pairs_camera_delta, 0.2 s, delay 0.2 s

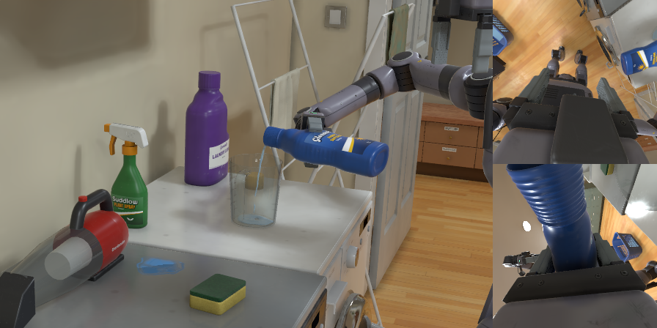R 143 -37 1752, -3 29 -96, -8 95 29, 68. L 367 -177 1415, -4 96 26, -45 -25 86, 94. Camera 610, 4 -96 -26

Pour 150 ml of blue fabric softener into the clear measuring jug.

R: position x=+0 y=-4 z=-1 rotation rx=-1.1 ry=+0.3 rz=-1.5 grip=-10 | L: position x=+1 y=+0 z=+0
